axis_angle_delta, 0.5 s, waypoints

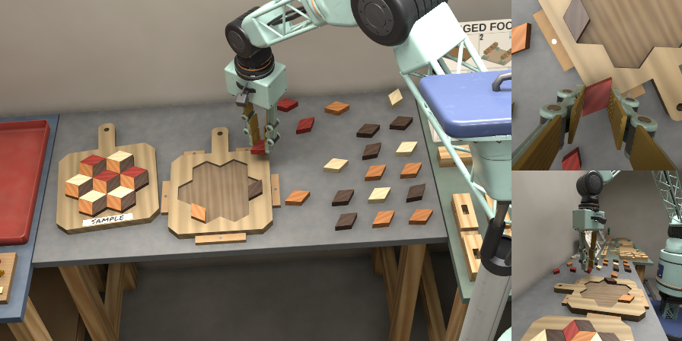R 668 554 887, 0 -1 -100, 58 81 -1, 33. Base. Camera -634 521 2285, 65 3 -76, -3 -100 -6

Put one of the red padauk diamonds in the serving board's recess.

position: -1.9 11.1 -0.5; rotation: 0.03 -0.01 -1.00 18.8; gripper: 2.4
base: 0.0 0.0 0.0
